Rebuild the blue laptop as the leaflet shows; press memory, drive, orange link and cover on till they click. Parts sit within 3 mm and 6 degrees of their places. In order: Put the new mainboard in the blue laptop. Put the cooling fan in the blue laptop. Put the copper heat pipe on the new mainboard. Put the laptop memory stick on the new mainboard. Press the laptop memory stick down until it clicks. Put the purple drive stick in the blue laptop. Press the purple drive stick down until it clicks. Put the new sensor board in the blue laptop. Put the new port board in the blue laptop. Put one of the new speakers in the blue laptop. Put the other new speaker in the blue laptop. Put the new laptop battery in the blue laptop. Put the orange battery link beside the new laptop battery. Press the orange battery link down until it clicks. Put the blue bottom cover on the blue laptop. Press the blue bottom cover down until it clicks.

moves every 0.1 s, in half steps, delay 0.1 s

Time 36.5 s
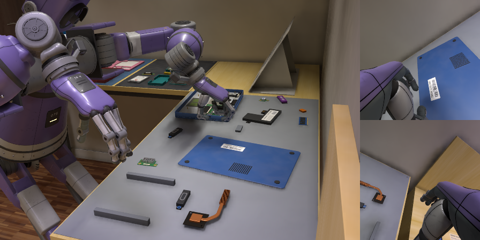C523 R460572397500600500582500442096t515488623i521606624m504606625r487607622e377558385 L519608491500600501407499536020t516478606i517429607m506457574r490460566e503555573

L479506377497564500500t501495499i501505499m500500498r500499498e526502425
L480504379497562500500t500499500i500499500m500500499r500500499e522500419
L477508376497564500500t499500500i500499500m500500501r500501500e518500414
L479510377498564499500m500500501r500500501e514502411
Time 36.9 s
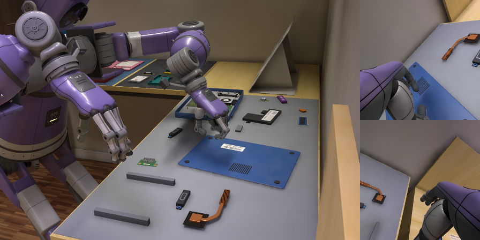C523 R460573397500600500582500442096t515488623i521606624m504606625r487607622e377558385 L514609465500600501433499575018t517477606i517430607m506457573r490460565e509554555

L479508377497564500500t500501500
L479510377499564502500
L480512376499562502500
L480514376497562500500
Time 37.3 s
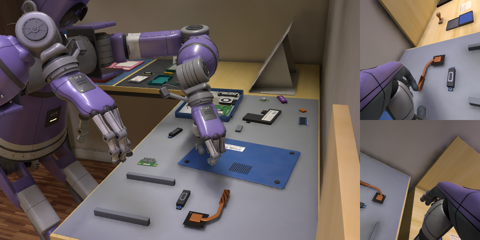C523 R460573397500600500582500442096t515488623i521606624m504606625r487607622e377558385 L509611438500600501476499597020t517478606i517429607m506457574r490460566e509557533

L482516380497562500500
L482516383497560500500
L482520403497550500500
L486532428498538499500
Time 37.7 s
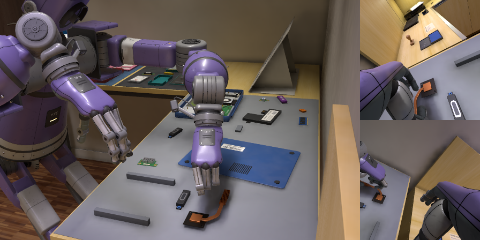C523 R460573397500600500582500442096t515488623i521606624m504606625r487607622e377558385 L505614413500600500520500598020t517478606i517429607m506457574r490460566e501564506

L494530458498522499500
L499516484
hold
hold
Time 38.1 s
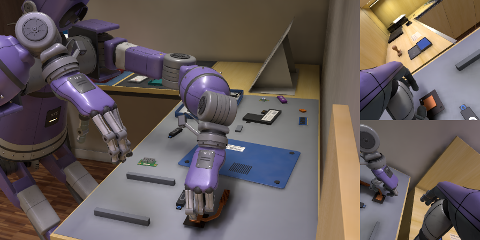C523 R460573397500600500582500442096t515488623i521606624m504606625r487607622e377558385 L504619405500600500534500594020t517478606i517429607m506457574r490460566e495568498

hold
L502518501502500501500
L502534504
L502538504
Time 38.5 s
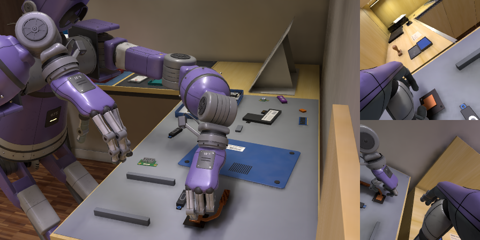C523 R460573397500600500582500442096t515488623i521606624m504606625r487607622e377558385 L504621406500600500533500594020t517478606i517429607m506457574r490460566e495570498

L502532501
L500518500
hold
Li500499501
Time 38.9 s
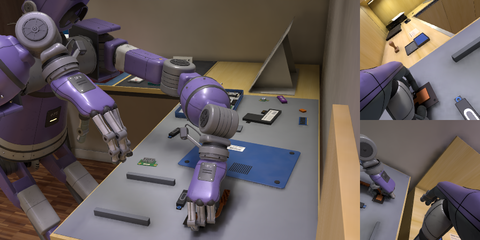C523 R460573397500600500582500442096t515488623i521606624m504606625r487607622e377558385 L504626406500600500533500594020t517478606i517429607m506457574r490460566e494572498

hold
Lt500498500i500502501
Lt500495500i500504501
Li500504501
Li500504500
Lt501498500i501504500
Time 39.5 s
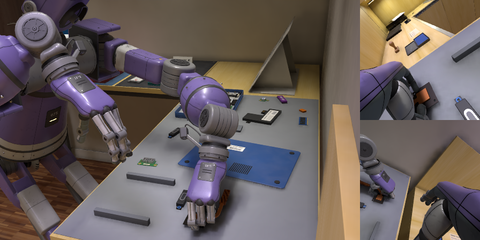C523 R460573397500600500582500442096t515488623i521606624m504606625r487607622e377558385 L504626406500600500533500594014t517474606i517433607m506457574r490460566e494572498

Lt501498500i501504500
Lt501498500i500499500
Lt500497500
Lt500497500
Lt500498499i500503499
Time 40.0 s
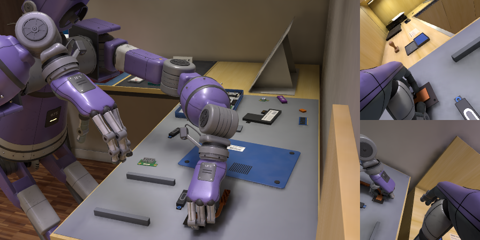C523 R460573397500600500582500442096t515488623i521606624m504606625r487607622e377558385 L504626406500600500533500594009t517470606i518434607m506457574r490460566e494572498

Lm500500499r500500499
Lt500498499i500504500m500500498r500500498
hold
Lt500497499m500500498
Lt500496499i500504499r500500499
Lt501495498
Lt501494498i501505498r500500499
Lt501493498i501506498m500500499
L500500500i501507498r500500499
Lt500492497
Lt501491497i502508497
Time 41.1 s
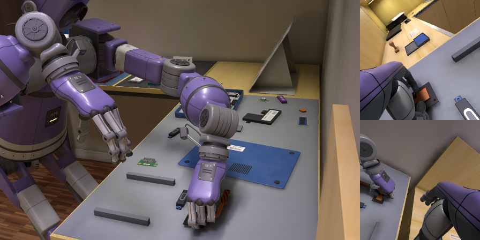C523 R460573397500600500582500442096t515488623i521606624m504606625r487607622e377558385 L504626406500600500533500594009t517470606i518435607m506457570r490460563e494572498

Lt501490496i502509496m500499499
L500498500e503490500
L500492500t500489495i501510495r500499499
L500486500
L500482500t501488494i502512495m500500499
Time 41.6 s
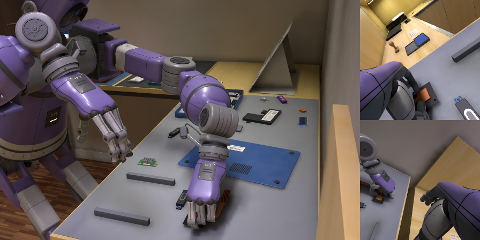C523 R460573397500600500582500442096t515488623i521606624m504606625r487607622e377558385 L504625406500600500533500594009t518470607i518435607m506456569r490459562e495570498

L500476500
L500472500t501487493i502513494r500500499
L500468500
L500468500t501485493i502514493
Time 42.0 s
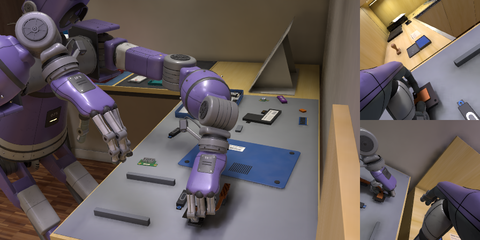C523 R460573397500600500582500442096t515488623i521606624m504606625r487607622e377558385 L504620406500600500533500594009t518470607i518436608m506456569r490459561e496567498

L500478500
Lt501484492i503515492m500500499
L500498500
Lt501483491r500500499
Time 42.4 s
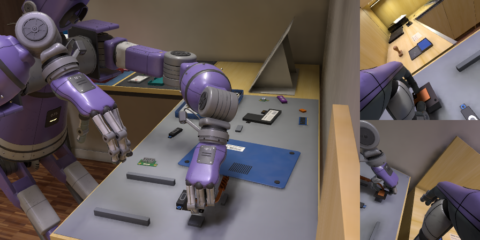C523 R460573397500600500582500442096t515488623i521606624m504606625r487607622e377558385 L504616406500600500533500594009t518470607i518436608m506456568r490459561e496566498

L501498506t501482490i503516491
L507496535
L513492569t502481490i504517490m500500499
L521488603502500501500e553490606
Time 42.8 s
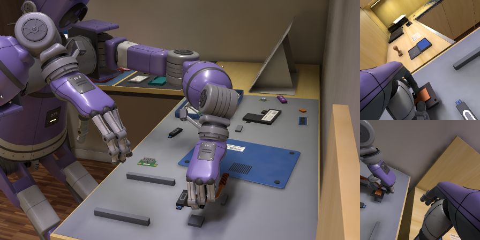C523 R460573397500600500582500442096t515488623i521606624m504606625r487607622e377558385 L506616413500600500533500594009t518470607i519436608m506456567r490459560e501566507

L524486622t502480489i502518489r500500499e549488626
L526486631t503479488i494518488e539490633
L524488632e525494628
L524490632503502502500t505478487i502520488m500500499e512496625
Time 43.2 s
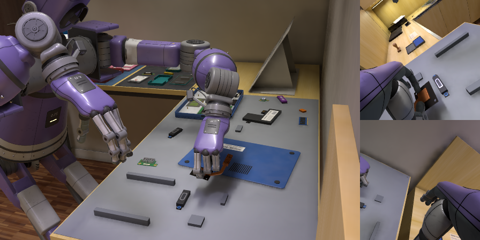C523 R460572397500600500582500442096t515488623i521606624m504606625r487607622e377558385 L511613440500600500533500594000t518458602i520446602m506456567r490459559e509564534

L526492633t502488494i502511496e501498623
L526496633i502511496e492498618
L521498610t499505504i499499505m500500508r500501507
L510498557t500504503i500501504
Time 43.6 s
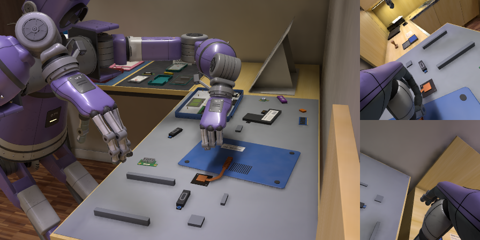C523 R460573397500600500582500442096t515488623i521606624m504606625r487607622e377558385 L515611467500600501534499594000t518458604i519447605m506456567r490459560e508563559

Lt500500502i500501503m500500507
Lt500497501i500502501
Lt500496501i500502500
L502500501t501491495i502510494m500500498r500500498
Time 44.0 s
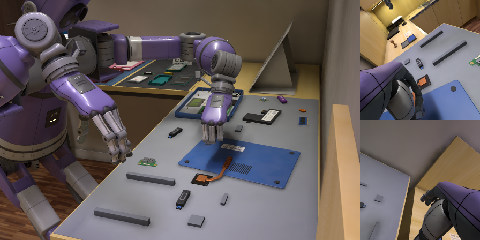C523 R460573397500600500582500442096t515488623i521606624m504606625r487607622e377558385 L515611468499600502534499594000t517459607i519447608m506456574r490460566e508563560

Lt501496497i501506497m500500497r500500497
Lt501498498i501503498m500500497
L497500490t500499499i500501499m500500498r500500498
L489502464501504498500t500505500i500494500m500501500r499500500
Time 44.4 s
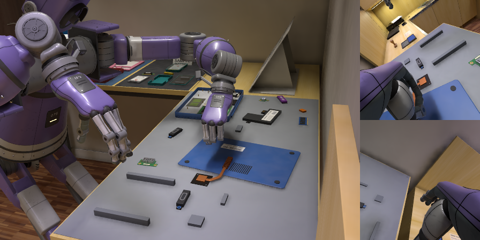C523 R460573397500600500582500442096t515488623i521606624m504606625r487607622e377558385 L515611468499600502534499594000t518460606i519448608m507456571r490460563e508563559

L480508436502506497500t499513501i498485500m500500502r500500502
L474516411502508497500t499517501i497481500r500500504
L472528407502510497500t500515501i498485500m500500502e504508406
L482540437t500508501m500500502e500514433
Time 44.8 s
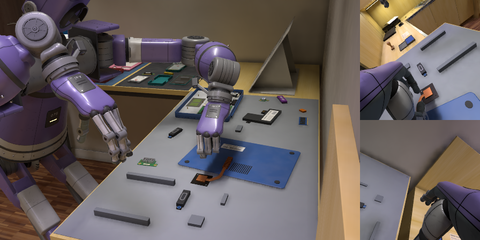C523 R460573397500600500582500442096t515488623i521606624m504606625r487607622e377558385 L511615451501600504540496592017t517475607i517430608m507457573r490460566e510565543

L491542468t500503499e498516466
L497528490500502500500t500500499
Li500501500
hold
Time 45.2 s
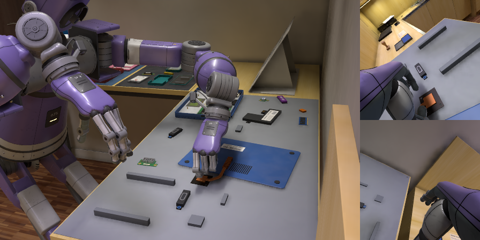C523 R460573397500600500582500442096t515488623i521606624m504606625r487607622e377558385 L510620447501600504541496591020t517478607i517428608m507457574r490460566e509567538

hold
L500518500
L499534502498498499500
L499538502
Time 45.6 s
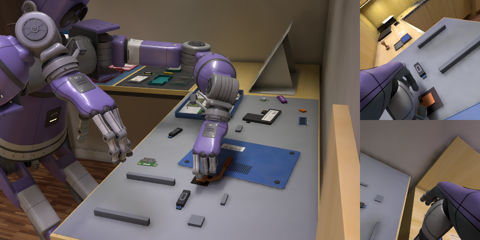C523 R460573397500600500582500442096t515488623i521606624m504606625r487607622e377558385 L509624447502600504541496591020t517478606i517429608m507457574r490460566e509569538

L500530500
L500518500
L500506500
Li500499500
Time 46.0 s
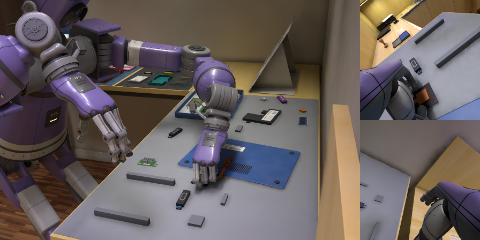C523 R460573397500600500582500442096t515488623i521606624m504606625r487607622e377558385 L509628447502600503541496591020t517477606i517429607m507457574r490460566e509571538

hold
Lt500498500i500502500
L500502500t500495500i500504501
hold
Li500498500
hold
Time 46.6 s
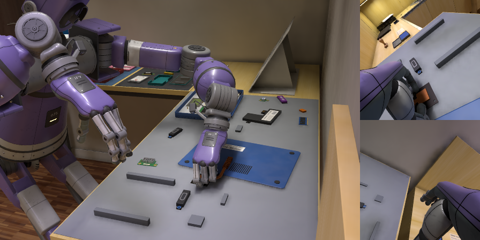C523 R460573397500600500582500442096t515488623i521606624m504606625r487607622e377558385 L509628447502600503540496591014t517473606i517432607m507457574r490460566e509571538

Lt500499500
Lt500498500
hold
Lt501497501
hold
Lt500499499i500504499r500500499
Lm500500498r500500498
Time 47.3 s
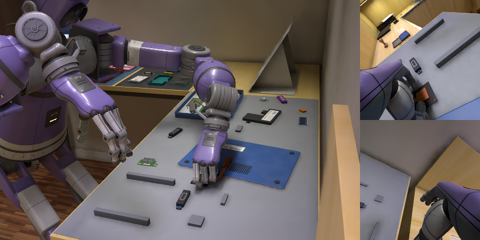C523 R460573397500600500582500442096t515488623i521606624m504606625r487607622e377558385 L509628447502600504540496591011t517470606i517429607m507457574r490460566e509571538

Lt500500499
Lt500499500i500502500m500500498r500500498
Lt500497500i500502500m500500498
Lt500498500
hold
Li500502500
L500500500t500498500
hold
Lt501497499i501503499
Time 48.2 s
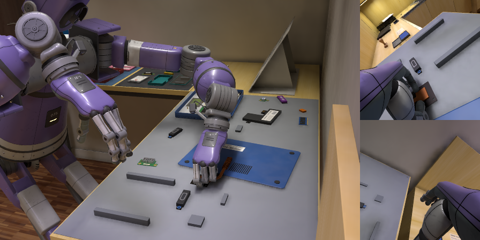C523 R460573397500600500582500442096t515488623i521606624m504606625r487607622e377558385 L509628447502600504541496591009t517469606i518433607m507457571r490460564e509571538

L500500500t501496499
Li501504499r500500499
Lt500495498i500505499
L500496500i500505498
L500492500t501493497i501506498m500500499
L500488500i501507497
L500484500t501492496r500499499
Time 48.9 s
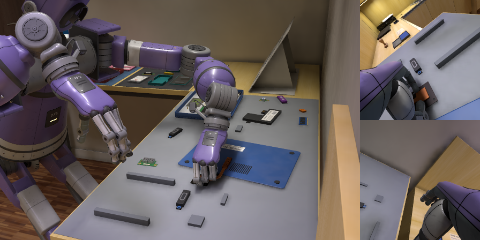C523 R460573397500600500582500442096t515488623i521606624m504606625r487607622e377558385 L509627447502600504540496591008t517469606i518434607m507457570r490460563e509570538

L500478500
L500474500t501490496i502509497m500500499
L500470500
L500466500t501489495i502510496r500500499
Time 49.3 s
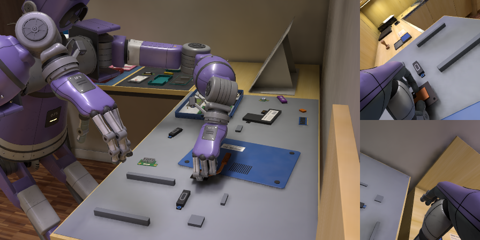C523 R460573397500600500582500442096t515488623i521606624m504606625r487607622e377558385 L509622447502600503541496591008t518469606i518434607m507457570r490459562e509568539

L500474500
L500488500t501487494i501511495
hold
Lt501486493i502512494m500500499
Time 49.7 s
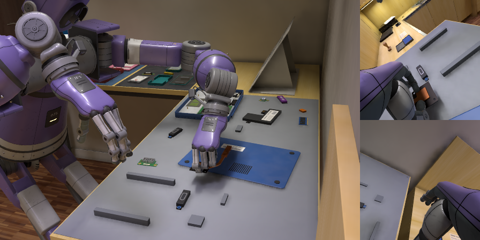C523 R460573397500600500582500442096t515488623i521606624m504606625r487607622e377558385 L509618447502600504540496591008t518468607i518434607m507457569r490459561e509567539

hold
Lt501485492i503514494r500500499
L503498510t501484491i502514493
L509492542i502515493m500499499
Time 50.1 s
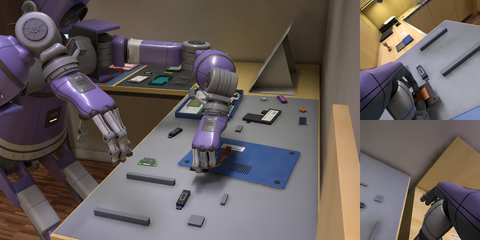C523 R460573397500600500582500442096t515488623i521606624m504606625r487607622e377558385 L509618447502600503541496591008t518468607i518434608m507457568r490459561e509567539

L517486577t501483490i502515492m500499498r500500499e500488574
L524482609i503516492r500499498e495482598
L526482626502498501500t501482490m500500497
L527484632i503517491r500499498
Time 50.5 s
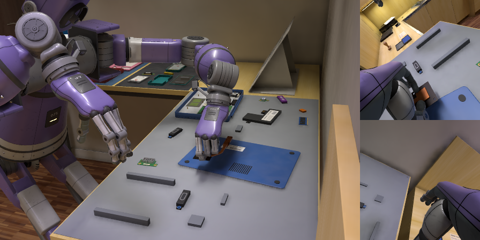C523 R460573397500600500582500442096t515488623i521606624m504606625r487607622e377558385 L513615465502600503540496591009t518468607i517434608m507456566r490458559e508564559

L529486633i503516492m500500497r500499498
L527490632m500499498
L528494635t501483490i503515492
L529496633502498501500r500500499
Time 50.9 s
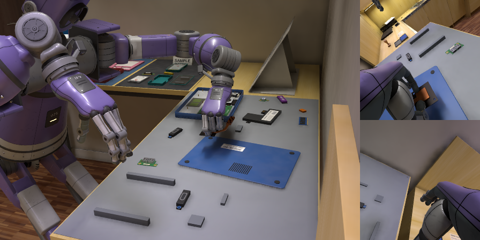C523 R460573397500600500582500442096t515488623i521606624m504606625r487607622e377558385 L519612494502600503540496592009t518468607i517434608m507455563r490457557e499563582

L529500633
L529504636
L529506633i503515493
L529510636t502484491
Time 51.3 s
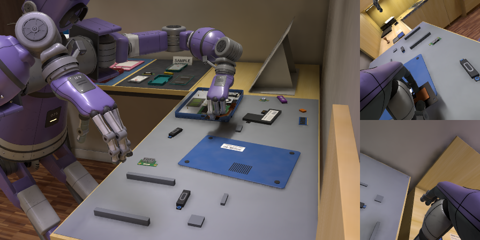C523 R460573397500600500582500442096t515488623i521606624m504606625r487607622e377558385 L525612522502600503539496592009t518468607i517434608m507455563r490457556e487560598

L528512630503498500500
L529516633
L525520621
L518530587502500501500
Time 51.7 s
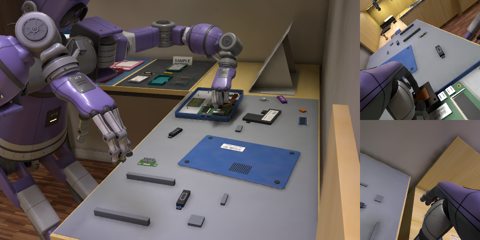C523 R460573397500600500582500442096t515488623i521606624m504606625r487607622e377558385 L530615551502600504538496593009t518468607i518434608m507455563r490457556e478557605

L512534551
L506522522
L502506504
L500500500
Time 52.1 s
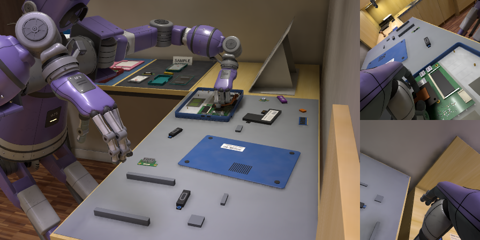C523 R460573397500600500582500442096t515488623i521606624m504606625r487607622e377558385 L533620561501600504538496593009t518468607i518434608m507455563r490457556e478558605

hold
L500502500
L498504499502498501500
L498508499500496503500
L500510497499498502500
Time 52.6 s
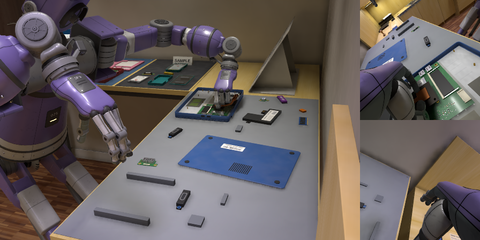C523 R460573397500600500582500442096t515488623i521606624m504606625r487607622e377558385 L532621560500600505537495593009t518468607i518434608m507455563r490457556e478558605

L500510500
L500508500
L500506500
L500506500
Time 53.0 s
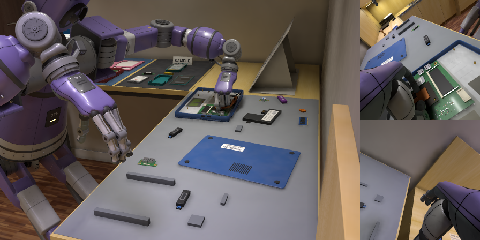C523 R460573397500600500582500442096t515488623i521606624m504606625r487607622e377558385 L532623560500600504536496593009t518468607i518434608m507455563r490457556e479558605

L500506500
L500506500
L500500500
hold
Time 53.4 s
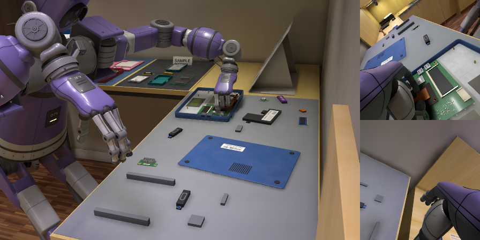C523 R460573397500600500582500442096t515488623i521606624m504606625r487607622e377558385 L532623560500600504536496593009t518468606i518434608m507455563r490457556e479558605

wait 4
L500504500
L500508500
L500510500
L500514500
L500516500
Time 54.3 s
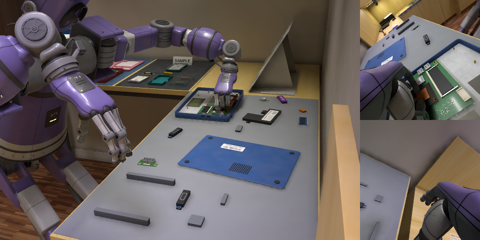C523 R460572397500600500582500442096t515488623i521606624m504606625r487607622e377558385 L532623560500600504536496593009t518468606i518434608m507455563r490457556e479558605

L500518500
L500520500
L500518500
L500514500
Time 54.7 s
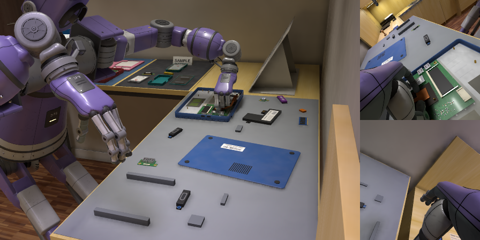C523 R459572397500600500582500442096t515488623i521606624m504606625r487607622e377558385 L532624560500600503536497593010t518469606i518434607m507455563r490457556e479558605

L500512500t501487495i501511495
L500510500t500496499i500504499
L500508500t500501500i500499500
L500506500t500502500
L502502501t500502500i500497500
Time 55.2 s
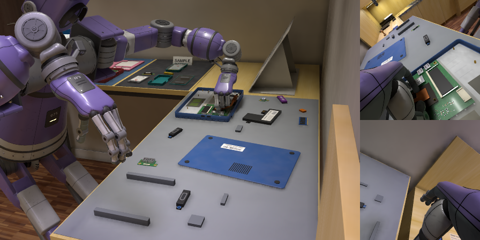C523 R460573397500600500582500442096t515488623i521606624m504606625r487607622e377558385 L532624560500600504536496593010t518470606i518434606m507455563r490457556e479558605

L502490501t500502500
L500480503
L509478512t500502500m500501503r500501502
L521486525497500500500t499502501m500501507r500501505
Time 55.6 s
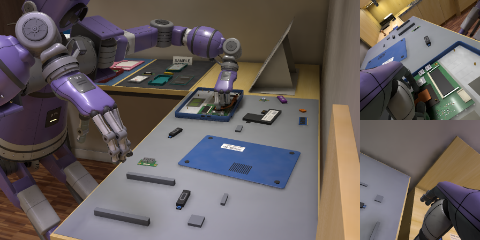C523 R460572397500600500582500442096t515488623i521606624m504606625r487607622e377558385 L533621561500600504536496593014t518472606i518432607m507455563r490457556e479558605

L542494548489500504500t499502501i499500501m500502507r500501505
L555500563481500506500m500501507r500501505
L552502561478500506500t500501500m500500505r500501505
L538502546481500506500t500501500r500501504
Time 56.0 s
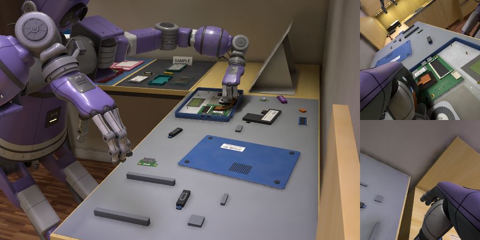C523 R460572397500600500582500442096t515488623i521606624m504606625r487607622e377558385 L543620572497600492536509593015t517474606i517432608m507457572r490459563e486562598

L532502538484500505500r500501503
L521508525489500504500
L508514509
L502514501
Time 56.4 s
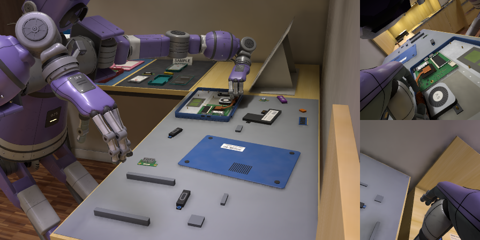C523 R460573397500600500582500442096t515488623i521606624m504606625r487607622e377558385 L547621577494598483536518592015t517474606i517432608m507456574r490460566e494567588

L500512500
L500508500
hold
L500500500
L498490499
